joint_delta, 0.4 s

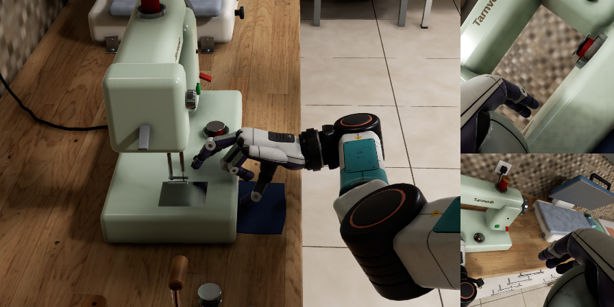R joints 120 30 -77 102 -96 100 -110, 482 -46 461, 0 0 -100, 100 0 0, 93, tips 15 -10 122, 21 103 119, 4 105 123, -13 105 119, -28 101 98. L joints 58 8 -76 57 -22 -95 90, 687 159 47, 35 60 -72, -60 -44 -67, 86, tips 14 2 122, 23 -99 120, 6 -99 123, -9 -31 78, -18 -32 70. Torso joints 482. Camera -1 705 704, 64 -52 -57, -65 -76 -3

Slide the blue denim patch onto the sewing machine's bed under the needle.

R500500500499500500499500 L498496499494498500503507t503507499i500499500m500500500r500500499l500500501
